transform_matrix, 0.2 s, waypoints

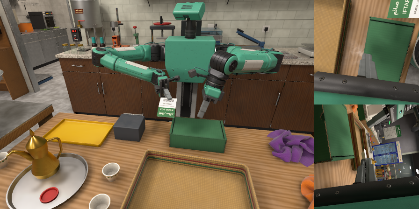R 617 -73 161, 90 41 -15, 17 0 99, 0. L 749 66 167, 14 -28 -95, -99 0 -14, 0. Base. Camera 1366 12 529, -87 -17 -47, -18 98 -2
right matrix: -0.405 0.170 0.898 0.617 0.912 0.000 0.411 -0.073 0.070 0.985 -0.155 0.161; gripper: 0.000
left matrix: -0.043 -0.990 0.137 0.749 -0.960 0.004 -0.279 0.066 0.276 -0.143 -0.951 0.167; gripper: 0.000
base: 0.000 0.000 0.000

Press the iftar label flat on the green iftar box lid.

right matrix: -0.406 0.170 0.898 0.619 0.911 -0.001 0.412 -0.020 0.071 0.985 -0.155 0.158
left matrix: -0.043 -0.990 0.137 0.749 -0.960 0.004 -0.279 0.066 0.276 -0.143 -0.950 0.166; gripper: 0.003
